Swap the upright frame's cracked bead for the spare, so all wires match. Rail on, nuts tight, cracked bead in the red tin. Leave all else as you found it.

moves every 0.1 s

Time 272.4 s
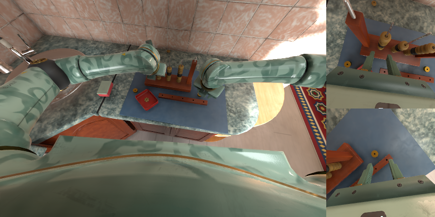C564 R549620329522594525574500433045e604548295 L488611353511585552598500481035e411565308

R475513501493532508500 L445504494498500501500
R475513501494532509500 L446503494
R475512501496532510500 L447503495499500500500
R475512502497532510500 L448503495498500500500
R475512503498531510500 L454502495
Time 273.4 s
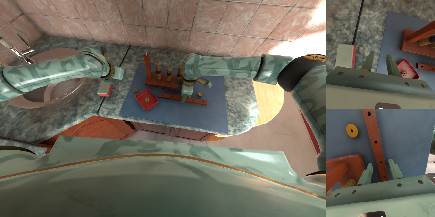C564 R526632332501600500483500402045e589556301 L446614349510587549598500480035e378557286

R499500500
hold
hold
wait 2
R500496499501500500500 L502498504501500500509
R502492499 L505496510501501499500
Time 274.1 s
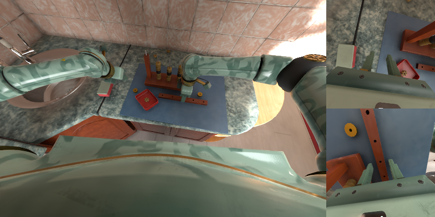C564 R526631332500600500482500402045e589556301 L446614350510586549598500480042e379557286

R507488499 L509491520502502499500
R514484497 L513487529503503500500
R525481494 L517484537504505499500
R535481492 L520481543504506499500
R543482490 L522479546505506499500
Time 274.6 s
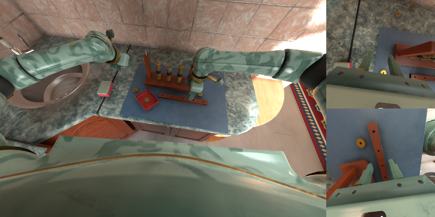C564 R537622330500600501482501402045e600550297 L454607367515584553596500473044e387557295

R548483489 L522480547505505498500
R547485490 L523483547506505498500
R542487490 L525485546506506498500
R532490492 L526489545505506498500
R522493495 L527493543505505498500
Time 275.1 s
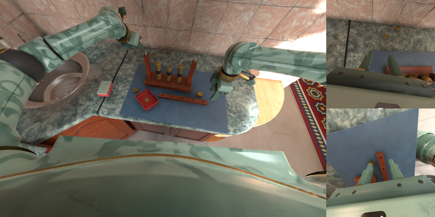C564 R560615325500600501482501402045e617544283 L467599393524578558593499463044e404556308

R512496498 L524497536505504499500
R505498499 L519497528504504499500
L512498518
L506499509502501499500
L502499504
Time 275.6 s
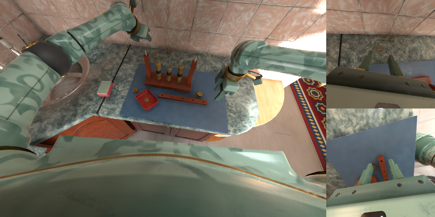C564 R563614324500600500482500402045e619544281 L476598406528575560591500458044e419556313

hold
hold
hold
L499500499
R499500500 L497500498 B500500498
R497500501500499500500 L495500498500499500500 B501501496
